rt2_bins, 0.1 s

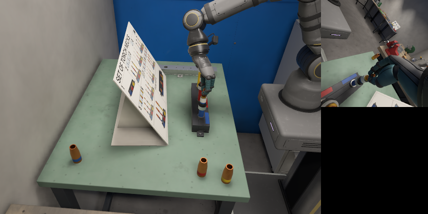R 422 90 157, 2 0 -100, -36 93 0, 3, tips 12 32 104, 20 46 105, 5 48 105. Base. Camera 506 747 627, 7 -76 -64, -100 -9 0

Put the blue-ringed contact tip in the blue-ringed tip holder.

0 128 128 128 128 128 87 255 128 128 128 128 128 128 128 128 128 128 128 128
